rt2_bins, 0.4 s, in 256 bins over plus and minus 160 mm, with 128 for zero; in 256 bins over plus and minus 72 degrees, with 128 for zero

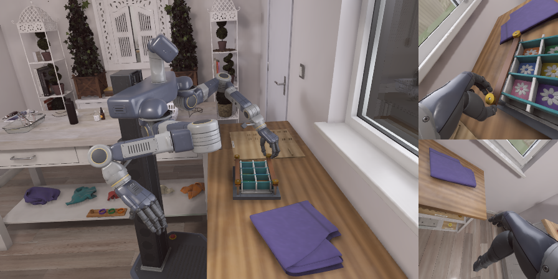R 140 -526 203, 0 0 -100, 96 -27 0, 96, tips 15 -12 123, 21 106 124, 4 106 125, -13 107 122, -28 104 102. L 512 161 94, 4 -1 -100, -81 58 -4, 32, tips 15 -23 124, 24 -70 125, 6 -70 125, -10 -40 65, -21 -39 59. Base. Camera 474 -1163 755, -18 90 -40, 98 18 -5

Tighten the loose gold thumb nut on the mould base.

0 128 128 128 128 128 128 0 128 128 128 128 128 128 128 128 128 128 128 128 128 128 128 129 128 127 128 128 181 169 128 128 128 128 128 128 128 128 128 128 128 128 128 128 128 128 128 128
